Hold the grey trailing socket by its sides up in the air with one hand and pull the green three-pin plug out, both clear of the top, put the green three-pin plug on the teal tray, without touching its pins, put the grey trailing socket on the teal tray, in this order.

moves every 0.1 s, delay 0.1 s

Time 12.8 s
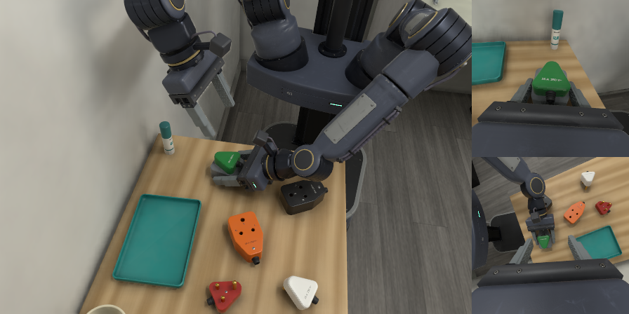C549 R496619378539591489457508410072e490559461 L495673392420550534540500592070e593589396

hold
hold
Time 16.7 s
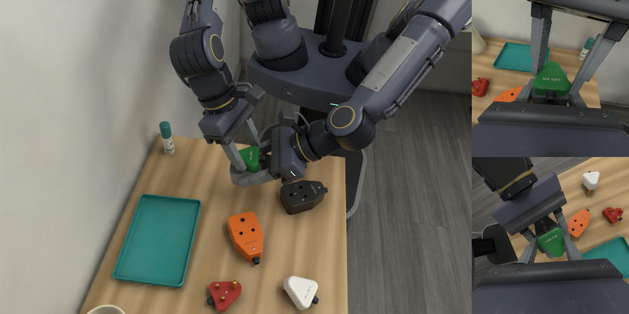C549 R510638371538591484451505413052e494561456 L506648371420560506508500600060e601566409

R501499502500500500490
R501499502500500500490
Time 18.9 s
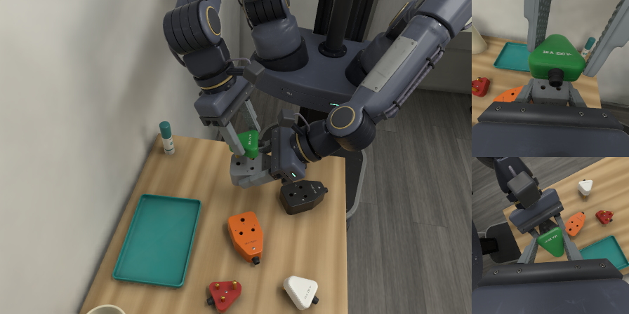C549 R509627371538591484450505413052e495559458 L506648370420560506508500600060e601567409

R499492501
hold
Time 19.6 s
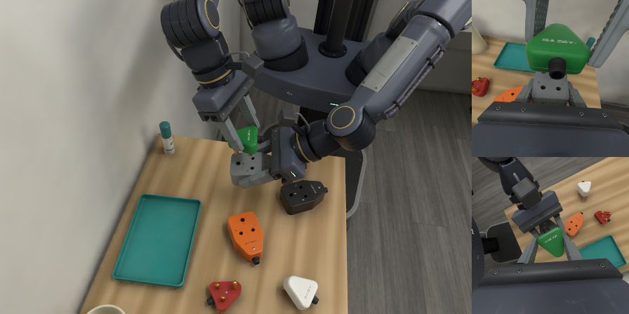C549 R508624371538591484450505413052e495559458 L506648370420560506508500600060e601567409

R472516497502507507500
R467519496503509509500
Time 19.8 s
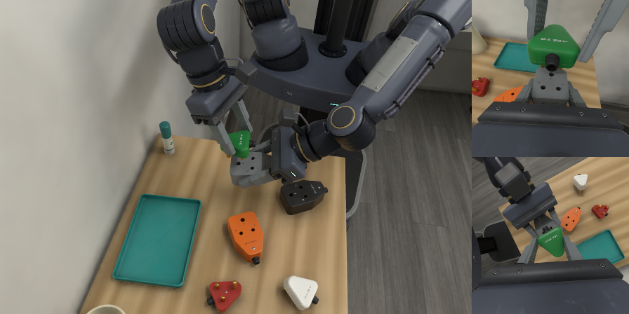C549 R505627371535592483448504415052e495559457 L506648370420560506508500600060e601567409

R462522496503510511500
R459523495503511511500
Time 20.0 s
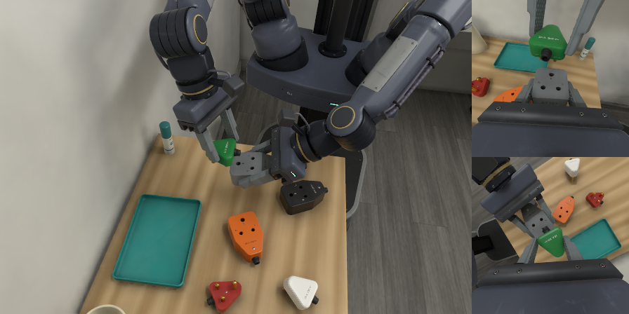C549 R496632369526595484441502419052e495561456 L506648370420560506508500600060e601567409

R456524495503512512500
R455526495504512512500
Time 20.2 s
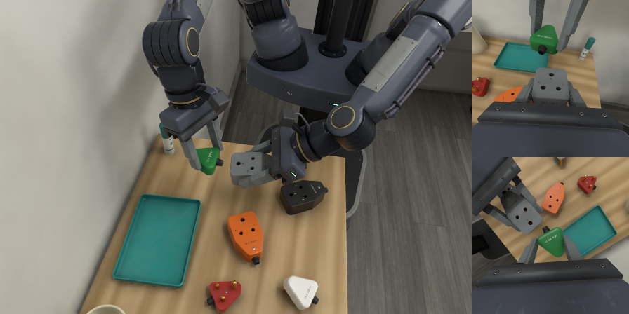C549 R487637368517597484434499425052e495563453 L506648370420560506508500600060e601567409

R458525495504512512500
R458526496503512512500
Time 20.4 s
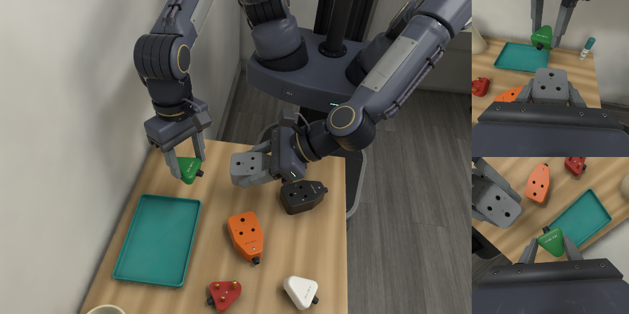C549 R480641367510598485430496429052e495566450 L506648370420560506508500600060e601566409

R462527497503510511500
R468528498503508509500
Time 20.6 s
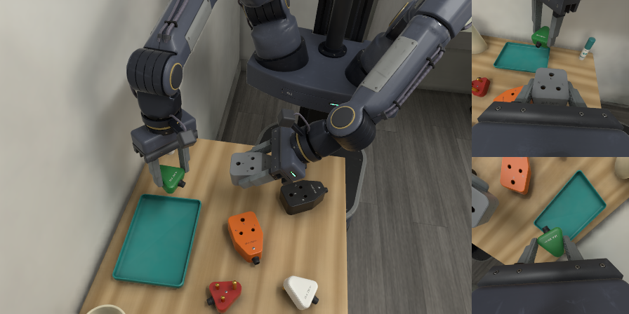C549 R469648366498599488423491437052e495570446 L506648370420560506508500600060e601566409

R479528498502506506500
R490526499500503503500
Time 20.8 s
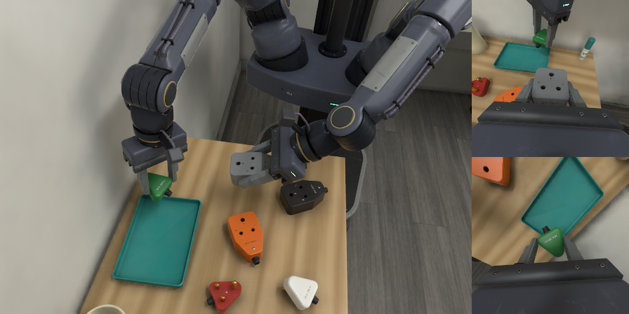C549 R464653365493599490421488440052e495574442 L506648370420560506508500600060e601566409

R497521501
R500516502500500501500
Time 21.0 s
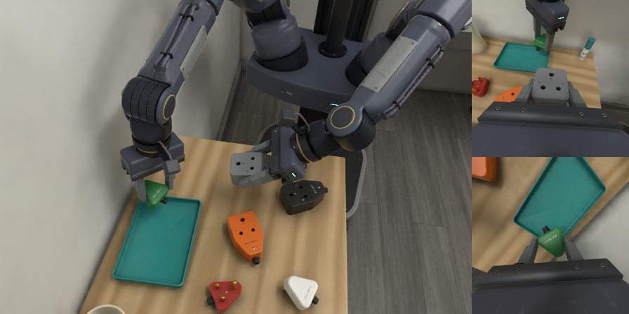C549 R461659364490599491420487442052e495577440 L506648370420560506508500600060e601566409

R501507501
hold
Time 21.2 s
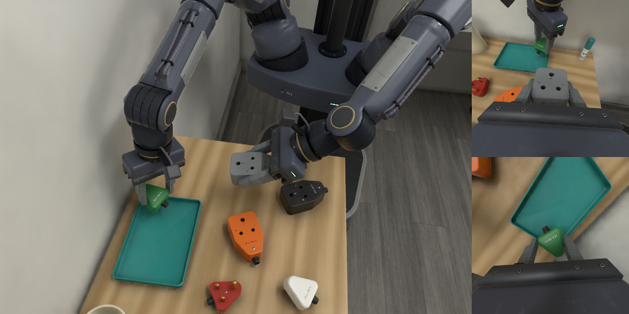C549 R461663365490599491420486442052e494578439 L506648370420560506508500600060e601566409

hold
R501499501
hold
R501501500
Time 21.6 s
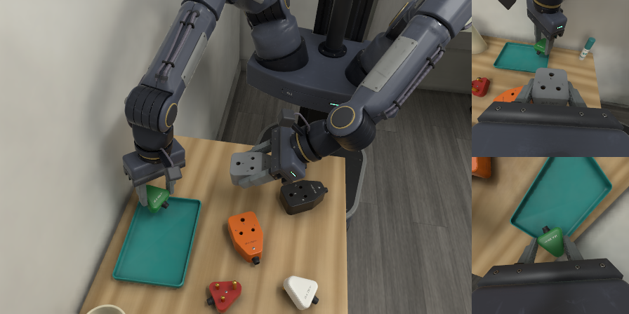C549 R461663365489599491420486442052e495579439 L506648370420560506508500600060e601566409

R500503499
R500504499
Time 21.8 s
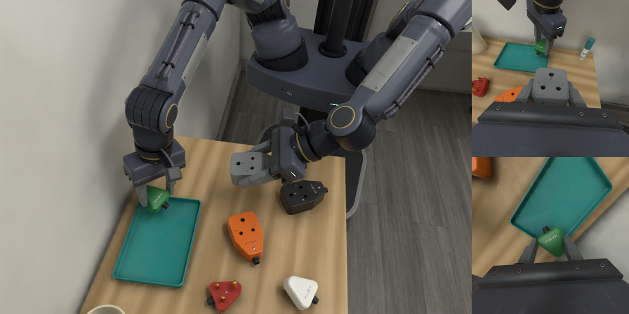C549 R461664364490599491420486442052e495579439 L506648370420560506508500600060e601566409

R500503499
R500503499
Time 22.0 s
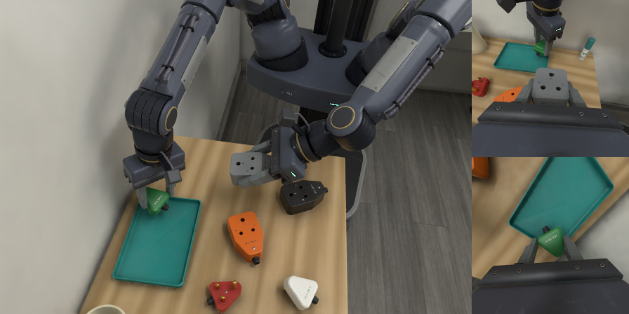C549 R461665364490599491420486442052e494580438 L506648370420560506508500600060e601566409

R500504500
R501504500
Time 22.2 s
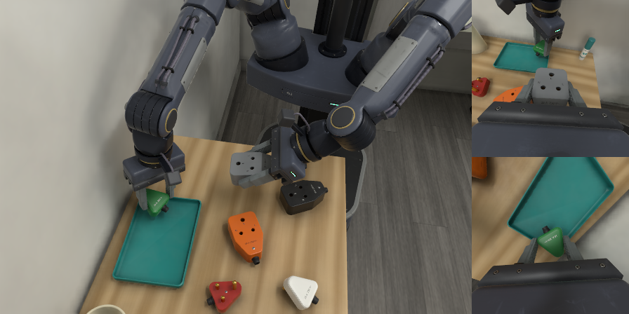C549 R460666364490599491420486442052e494580438 L506648370420560506508500600060e601566409

R501503501
R501502501
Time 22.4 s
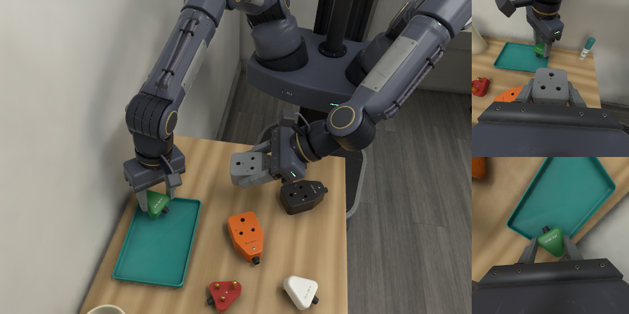C549 R461667363490599491420486442052e494581437 L506648370420560506508500600060e601566409

R500502501
R501499501
hold
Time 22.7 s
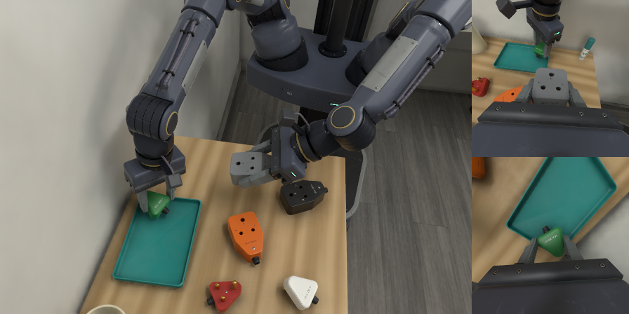C549 R461667364489599491420486442052e494581437 L506648370420560506508500600060e601566409

R500499501
hold
hold
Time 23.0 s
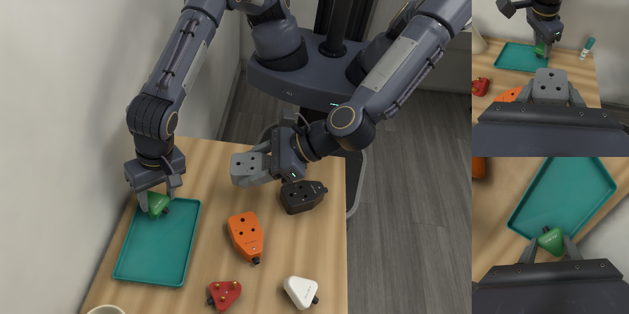C549 R461667364489599491420486442052e494581437 L506648370420560506508500600060e601567409

hold
R501499501500500500520
hold
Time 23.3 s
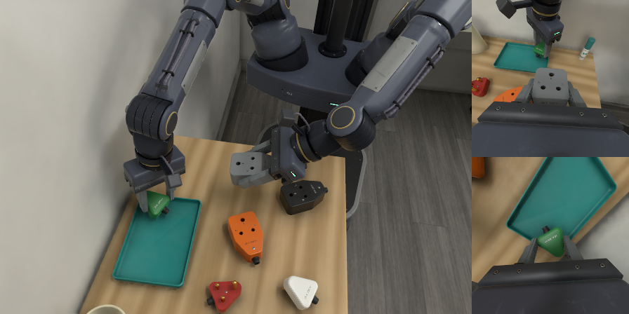C549 R460667364490599491420486442052e494581437 L506648370420560506508500600060e601566409

hold
hold
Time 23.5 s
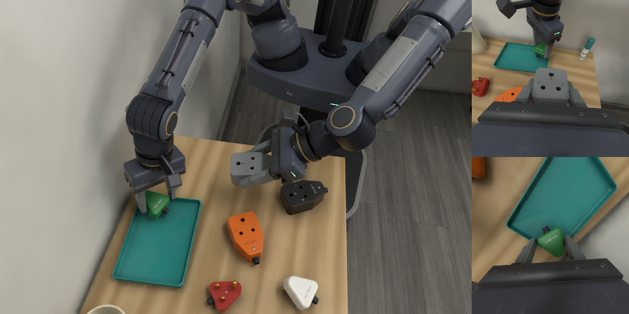C549 R461667364490599491420486442066e494581437 L506648370420560506508500600060e601566409

hold
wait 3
R501489501
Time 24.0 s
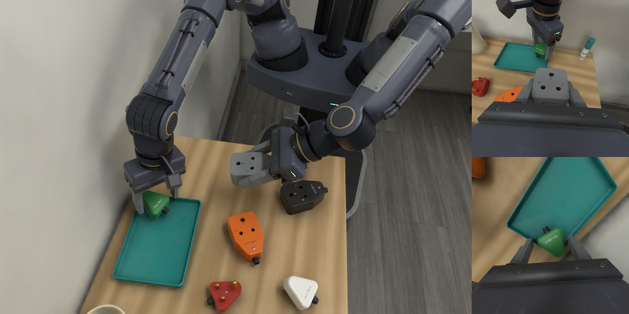C549 R461667364490599491420486442072e494581437 L506648370420560506508500600060e601566409

R502479502 L500499500
R503468503 L494500496500497501500
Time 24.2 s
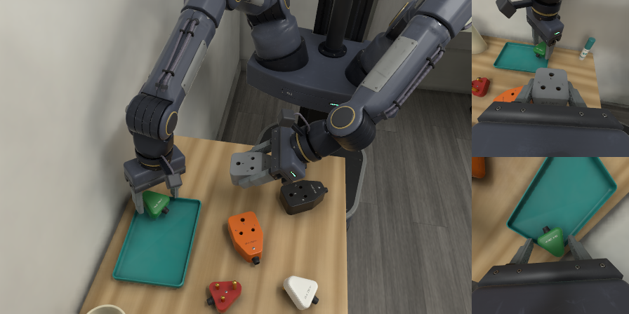C549 R461666364490599491420486442072e494581438 L506648370420560506508500600060e601566409

R505464505 L487501491500494501500
R510460510 L479503486499491501500
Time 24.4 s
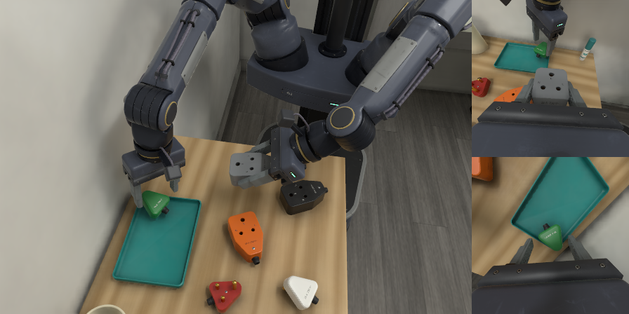C549 R461662364490599491420486442072e495578439 L506648370420560506507500600060e600567409

R515459515 L474504481499489502500
R520459520 L467505475499486503500
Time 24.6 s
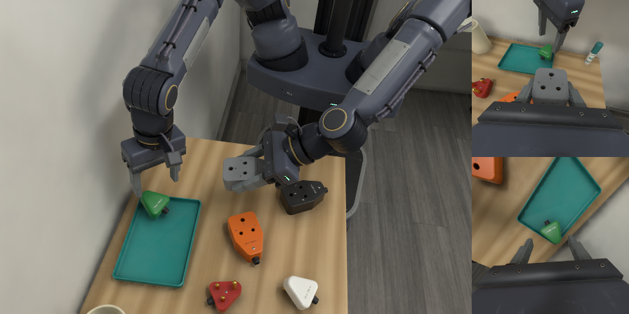C549 R463652366490599491420486442072e496573442 L501649366419559500500500600060e597569408

R523463522 L461506470499483504500
R525464524 L457507468499481504500
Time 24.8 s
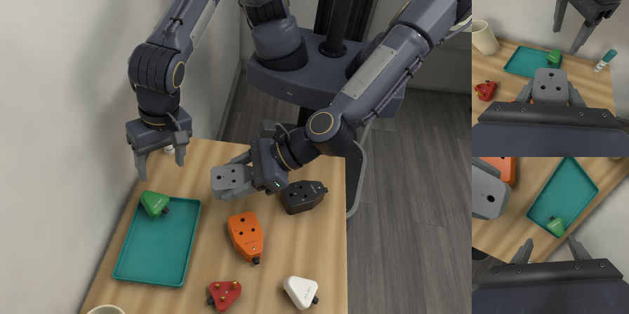C549 R466644369489599491420486442072e499567447 L494650361419558493491500600060e593572407

R524466523 L458507468498481504500
R521469521 L457507467498480503500
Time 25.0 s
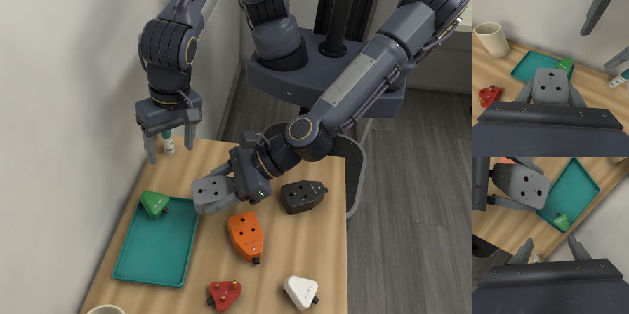C549 R470638373489599490420486442072e502560453 L487651356419556484481500598060e585577406

R518474517 L458508467499480503500
R515479514 L459510469499482504500
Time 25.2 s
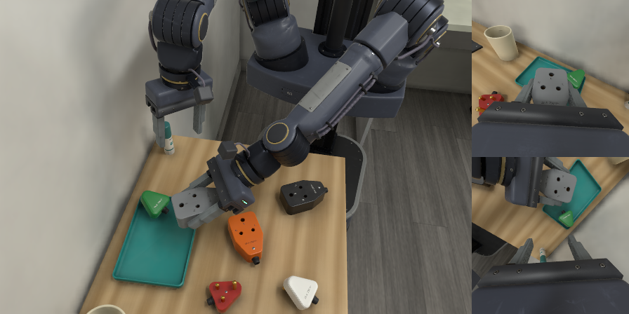C549 R476630379489599490420486442072e504555458 L477654347421554470465501594060e576583408

R511485511 L466512472498484504500
R507491506 L474517481498488503500
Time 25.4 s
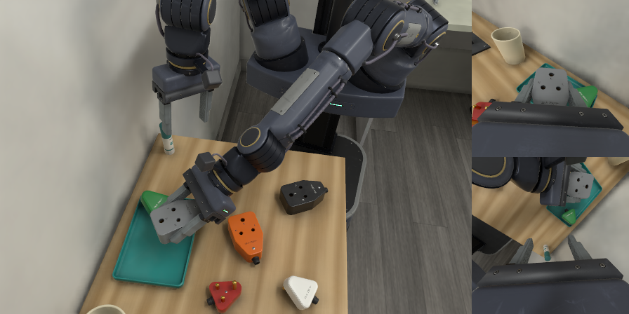C549 R479625382489599491420486442072e505553462 L468656341425552460453500588060e564591413

R503496503 L483521491498493502500
L493522496
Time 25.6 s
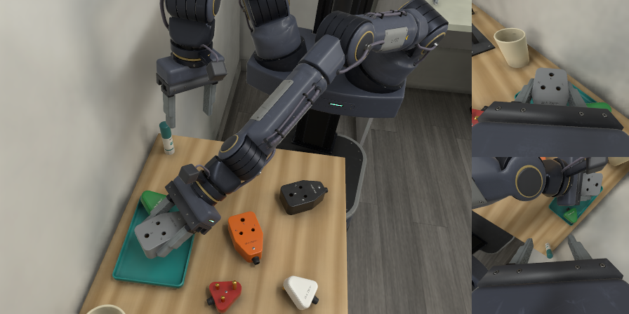C549 R480623383489599491420486442072e505552464 L463659336427551454446500584060e555602417

L499518498
L502508500
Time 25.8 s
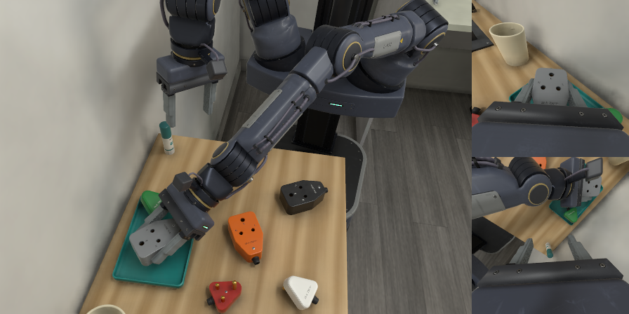C549 R480623383490599491420486442072e506552464 L460665335429549450443500582060e553608417

L502503501
hold
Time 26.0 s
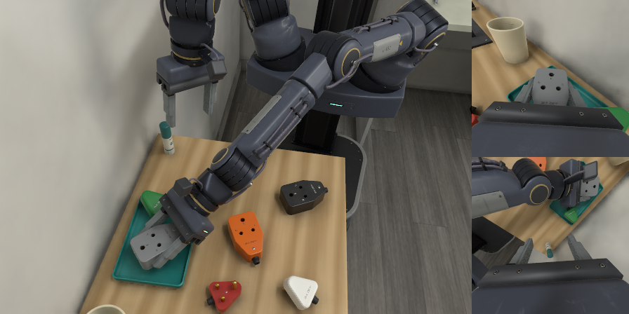C549 R480623383490599491420486442072e505552464 L460667335429549450443500582060e553610416

hold
hold
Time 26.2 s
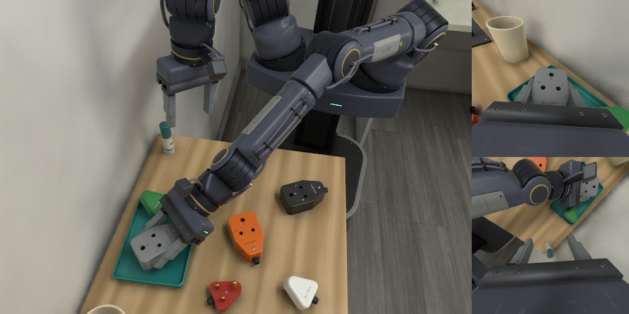C549 R480623383490599491420486442072e505552464 L460668335429549450443500582060e553610416

hold
hold
L502498501
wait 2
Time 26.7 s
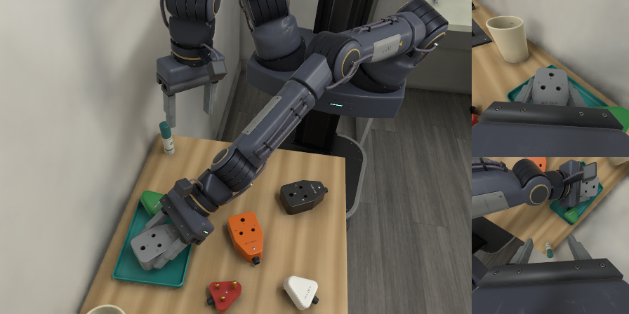C549 R480623383490599491420486442072e505552464 L460667335429549450443500582060e553610416

hold
L502500501
L503502501
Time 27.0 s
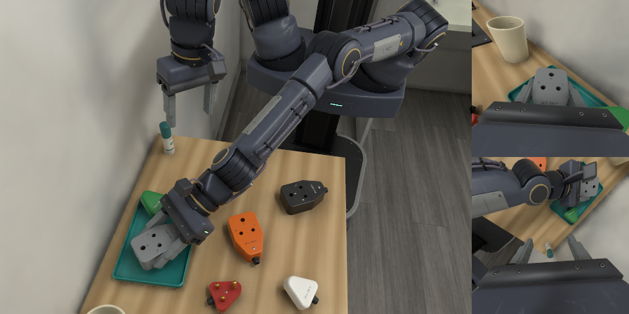C549 R480623383490599491420486442072e506552464 L460667335429549450443500582060e553610416

L503503500
L503504499
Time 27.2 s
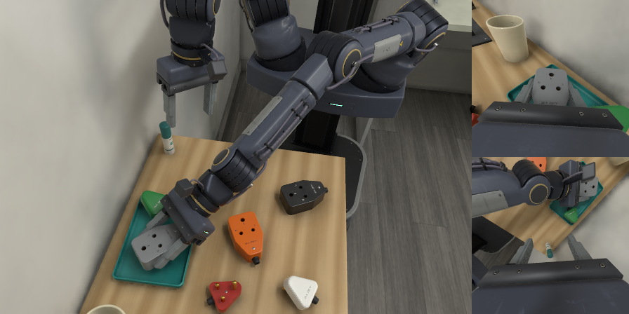C549 R480623383490599491420486442072e505552464 L460668335429549450443500582060e553610416

L502504499
L503504499
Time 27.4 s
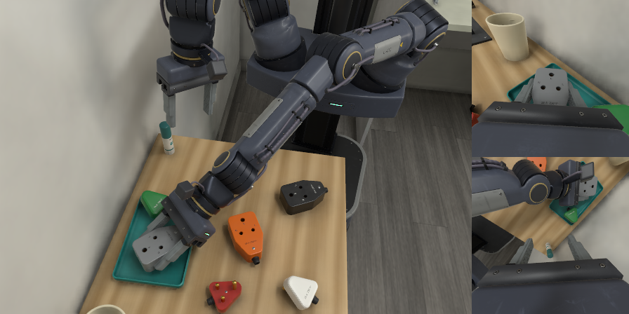C549 R480623383490599491420486442072e505552464 L460669334429549450443500582060e554611416

L503503500
L502503501
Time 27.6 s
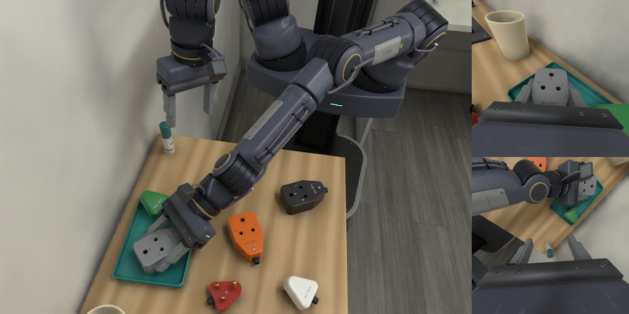C549 R480623383490599491420486442072e505552464 L461670334429549450443500582060e554612415

L501502501
L501502501
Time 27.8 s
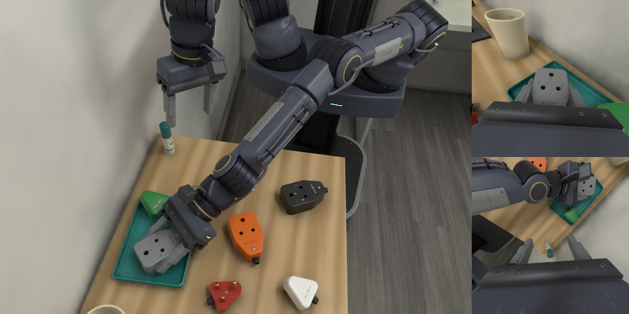C549 R480623383490599491420486442072e505552464 L461671334429549450443500582060e554612415

L502502501
L502503501
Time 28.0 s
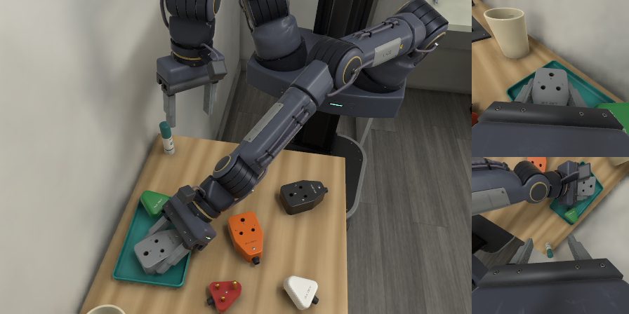C549 R480623383490599491420486442072e505552464 L460672334429549450443500582060e554613415

L501499501
hold
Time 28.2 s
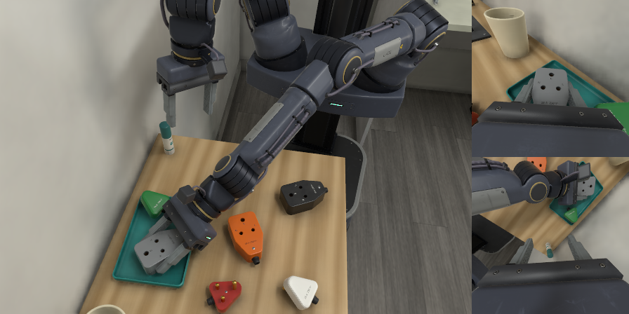C549 R480623383490599491420486442072e505552464 L461672334429549450443500582060e554613415

hold
hold
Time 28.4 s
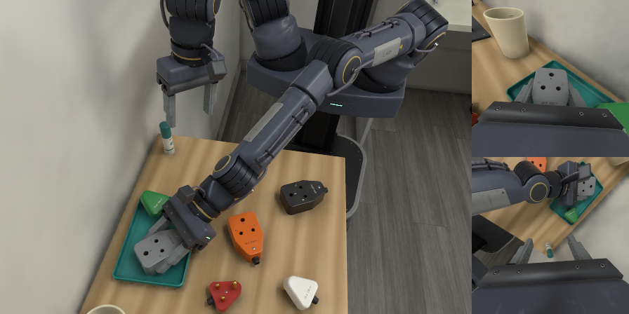C549 R480623383490599491420486442072e505552464 L460672334429549450443500582060e554613415

hold
hold
L502499501500500500514
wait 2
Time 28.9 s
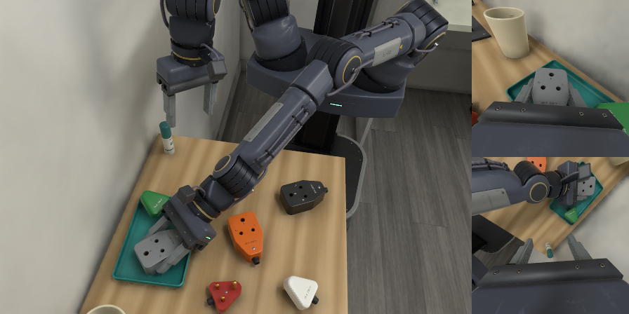C549 R480623383490599491420486442072e505552464 L461672334429549450443500582060e554613415

hold
L502497501
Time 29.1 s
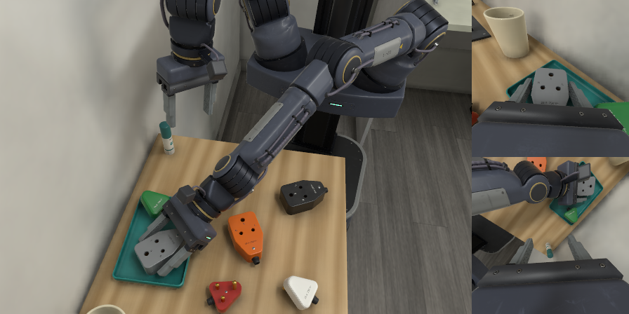C549 R480623383490599491420486442072e505552464 L461672334429550450443500582074e554613415

L505491503
L509485505
